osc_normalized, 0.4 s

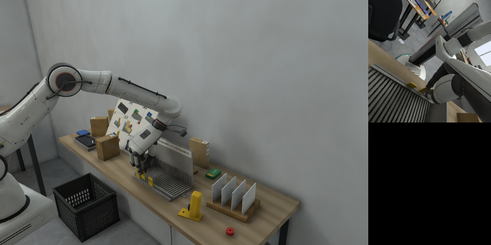R 500 -245 70, 5 21 -98, -95 32 3, 0, tips 21 56 177, 23 76 179, 9 64 89, -14 61 80, -31 59 72. Base. Camera -225 -934 643, 79 51 -35, 54 -84 -3

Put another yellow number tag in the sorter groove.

[0.021, -0.007, -0.050, 0.000, 0.000, 0.000, 1.00, 0.000, 0.000, 0.000, 0.000, 0.000, 0.000, 0.000, 0.000, 0.000, 0.000, 0.000, 0.000, 0.000, 0.000, 0.000, 0.000, 0.000, 0.000]
